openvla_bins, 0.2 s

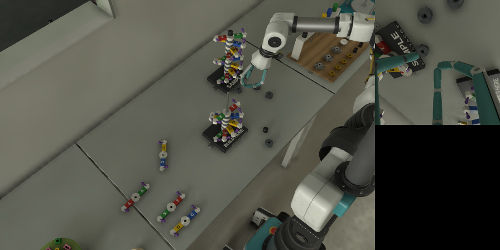R 260 -177 1381, -20 49 85, -19 83 -53, 27, tips 0 -47 199, 6 3 200, -6 4 200. Base. Camera 1936, -6 -54 -84

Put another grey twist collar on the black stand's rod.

117 127 143 131 146 161 38 128 128 128 128 128 128 128 128 128 128 128 128
